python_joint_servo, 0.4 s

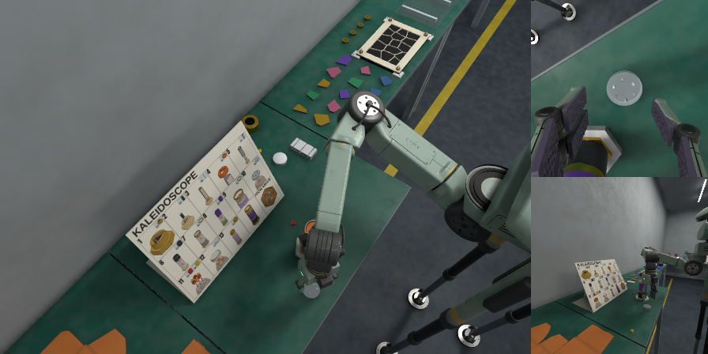R joints 9 105 -86 122 -75 86 143, 461 324 68, 0 -1 -100, 50 87 -1, 66. Torso joints 618. Base. Camera 357 626 1088, 34 -40 -85, -80 -61 -3
arm.servo_j([0.151, 1.833, -1.493, 2.134, -1.302, 1.502, 2.504])
arm.gripper.move(0.066)
torso.move(0.618)
base.move(0.000, 0.000, 0.000)

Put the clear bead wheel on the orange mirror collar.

arm.servo_j([0.137, 1.823, -1.517, 2.126, -1.328, 1.483, 2.507])
